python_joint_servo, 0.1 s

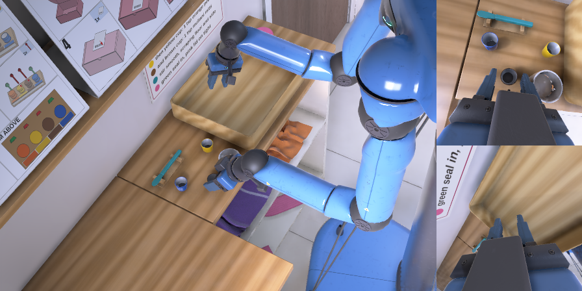R joints 0 11 103 -2 -96 59, 557 -228 130, 30 -4 -95, -83 -51 -24, 34. L joints -21 -6 97 -1 -51 1, 513 52 34, 61 -22 -76, -35 -94 0, 54. Torso joints 756. Base. Camera 138 1037 1554, 20 -57 -79, -97 -21 -10
right.servo_j([0.006, 0.183, 1.797, -0.041, -1.670, 1.027])
right.gripper.move(0.034)
left.servo_j([-0.365, -0.102, 1.694, -0.009, -0.890, 0.016])
left.gripper.move(0.054)
torso.move(0.756)
base.move(0.000, 0.000, 0.000)

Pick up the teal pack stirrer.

right.servo_j([-0.031, 0.291, 1.651, 0.088, -1.716, 1.343])
left.servo_j([-0.360, -0.143, 1.820, -0.004, -0.974, 0.009])
